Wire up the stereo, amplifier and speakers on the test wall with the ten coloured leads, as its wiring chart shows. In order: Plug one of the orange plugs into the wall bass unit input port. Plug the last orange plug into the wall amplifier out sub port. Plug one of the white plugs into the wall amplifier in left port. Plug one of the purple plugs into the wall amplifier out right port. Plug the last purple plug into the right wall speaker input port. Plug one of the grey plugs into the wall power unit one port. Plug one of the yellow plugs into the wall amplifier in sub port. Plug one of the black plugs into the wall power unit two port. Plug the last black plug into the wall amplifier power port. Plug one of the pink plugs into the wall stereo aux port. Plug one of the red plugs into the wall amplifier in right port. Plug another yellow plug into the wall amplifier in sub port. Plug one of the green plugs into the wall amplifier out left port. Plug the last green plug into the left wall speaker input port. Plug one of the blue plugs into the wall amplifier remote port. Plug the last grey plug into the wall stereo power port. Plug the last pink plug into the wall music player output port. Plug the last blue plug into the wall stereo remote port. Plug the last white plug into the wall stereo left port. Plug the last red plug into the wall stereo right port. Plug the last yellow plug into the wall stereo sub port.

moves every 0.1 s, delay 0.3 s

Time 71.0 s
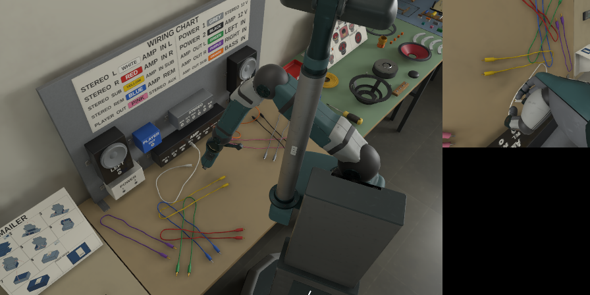C551 R489806489498570571448560440011t518529606i517565608m507544574e536672449

B500500485
B500500469
R501499501 B500500454
R502499501 B500500443
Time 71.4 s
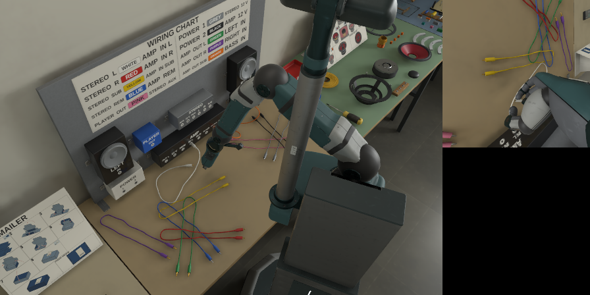C551 R490806490499570571447560440011t518529606i517565608m507544574e536672449

B500500435
R500500500 B500500432
B500500433
B500500439
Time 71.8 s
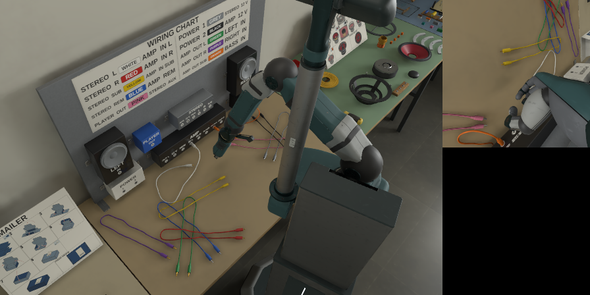C551 R505806504510570570439560448011t518529606i517565608m507544574e543672456

B500500448
B500500461
B500500476
B499500491
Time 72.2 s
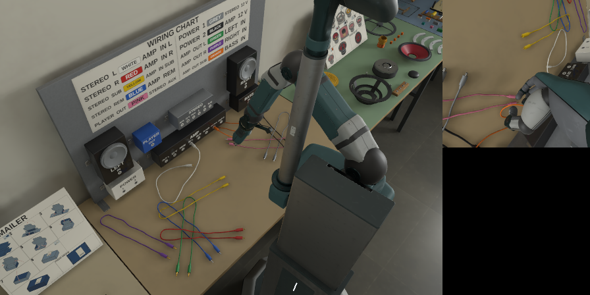C551 R528806519523570567430560461011t518529606i517565608m507544574e556672465

R499500499 B492500500
B481500502
B469500502
B459500502
